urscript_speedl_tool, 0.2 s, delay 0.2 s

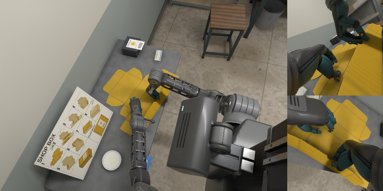R -3 1126 541, 45 84 -30, -71 54 46, 0, tips 15 39 123, 21 50 123, 5 51 121, -13 51 121. L -127 1146 504, -8 91 40, 18 41 -89, 30, tips 16 -24 124, 21 -69 126, 4 -69 125, -12 -70 122. Base. Camera 1973, -7 89 45, 100 8 0

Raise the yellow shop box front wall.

speedl(in_tool([-0.003, -0.057, 0.003, -0.68, -0.01, 0.01]), a=5) # right
rq_move(255) # right
set_thumb([0.000, 0.000, 0.000]) # right
set_index([0.000, 0.000, 0.000]) # right
set_middle([0.000, 0.000, 0.000]) # right
set_ring([0.000, 0.000, 0.000]) # right
speedl(in_tool([0.002, -0.035, -0.081, 0.00, 0.00, 0.00]), a=5) # left
rq_move(146) # left
set_thumb([-0.005, 0.000, -0.002]) # left
set_index([0.000, 0.000, 0.000]) # left
set_middle([0.000, 0.000, 0.000]) # left
set_ring([0.000, 0.000, 0.000]) # left
set_base([0.000, 0.000, 0.00])
